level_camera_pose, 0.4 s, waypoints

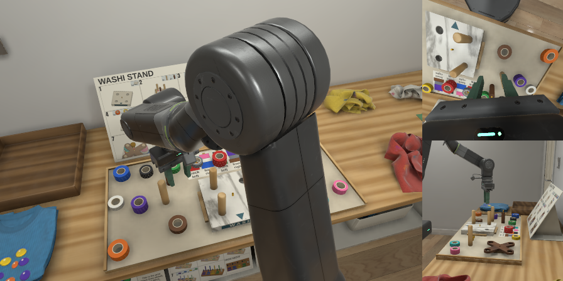R -105 582 489, 0 100 0, -81 0 -59, 40. Base. Camera 741, -2 68 73, 100 3 0
R474646372500600500419500441040 B500500500

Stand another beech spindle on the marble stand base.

R460650377500600500417500444040
